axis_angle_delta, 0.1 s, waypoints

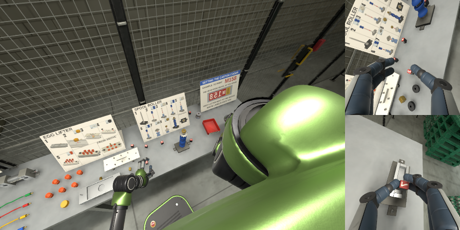R 309 -833 73, -24 -71 -66, -92 -5 40, 11, tips 0 -14 145, 12 10 145, -12 17 147. L 391 -63 151, 60 -55 -58, -73 -8 -68, 34, tips 0 26 145, 12 -25 146, -12 -25 146. Base. Head -34 52. Camera 95 -45 965, 51 -34 -79, -56 -83 0

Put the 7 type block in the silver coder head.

right position: 0.0 0.2 -1.0; rotation: 0.15 -0.93 -0.33 0.7; gripper: 0.0; thumb: 0.0 0.4 -0.1; index: 0.0 0.0 0.0; middle: 0.0 -0.7 -0.2
left position: 0.0 0.0 0.0; gripper: 3.4; thumb: 0.0 0.0 0.0; index: 0.0 0.0 0.0; middle: 0.0 0.0 0.0
base: 0.0 0.0 0.0
